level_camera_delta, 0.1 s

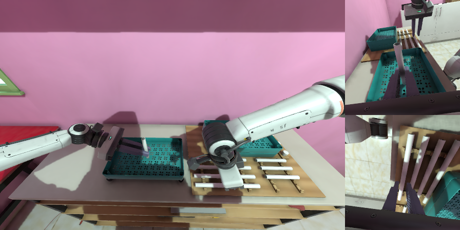R 212 449 169, 42 91 -1, 1 0 100, 21. L -112 436 282, 91 42 -2, -2 0 -100, 13. Base. Head 0 40. Camera 519, 0 64 77, 100 0 0

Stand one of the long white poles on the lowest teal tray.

R500511500500500500499 L500504500500500500487 B500500500
